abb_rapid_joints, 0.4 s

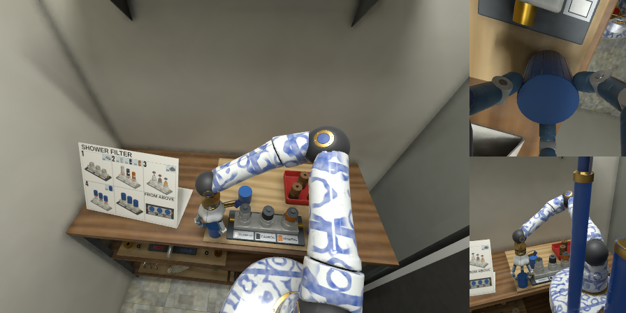R joints 10 64 67 120 -75 58 -66, 355 262 82, -1 0 -100, -97 25 1, 53, tips 0 -35 147, 30 18 147, -30 17 147. Torso joints 556. Base. Head 5 47. Camera 19 157 820, 68 5 -73, 8 -100 0
MoveAbsJ [10.5,63.5,67.4,119.7,-74.9,58.4,-66.0], vmax, fine, tool0;
g_MoveTo 53.4;
Set_thumb [0.0,-34.7,146.7];
Set_index [30.3,17.6,146.6];
Set_middle [-29.9,17.0,146.9];
Set_torso [555.8];
Set_base [0.0,0.0,0.0];
Set_head [4.5,47.1];

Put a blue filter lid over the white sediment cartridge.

MoveAbsJ [14.4,59.5,74.0,119.9,-68.4,62.4,-69.9], vmax, fine, tool0;
g_MoveTo 36.1;
Set_thumb [0.0,-21.1,142.1];
Set_index [12.8,7.5,140.1];
Set_middle [-10.9,6.5,139.1];
